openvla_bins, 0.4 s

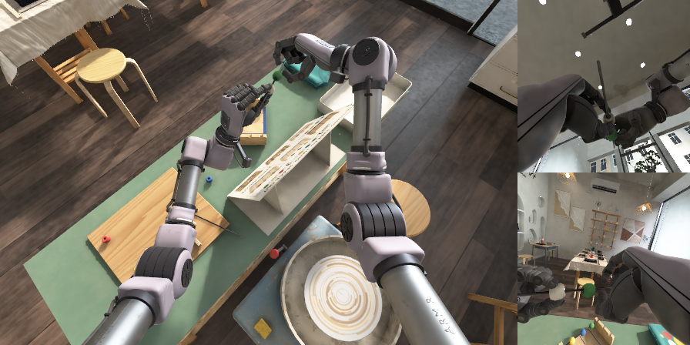R 53 -259 623, -66 23 71, -44 -89 -12, 6, tips 15 31 109, 22 60 110, 5 44 72, -11 40 64, -27 38 58. L 17 -195 589, 75 -66 1, 24 29 92, 9, tips 15 -28 124, 21 -58 126, 5 -45 62, -12 -43 56, -28 -40 51. Base. Head 0 65. Camera 806, 0 -43 -90

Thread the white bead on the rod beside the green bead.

133 128 122 128 128 128 13 128 129 128 128 128 128 128 128 129 128 128 129 128 128 129 128 128 128 128 128 128 0 128 128 128 128 128 128 128 128 128 128 128 128 128 128 128 128 128 128 128 128
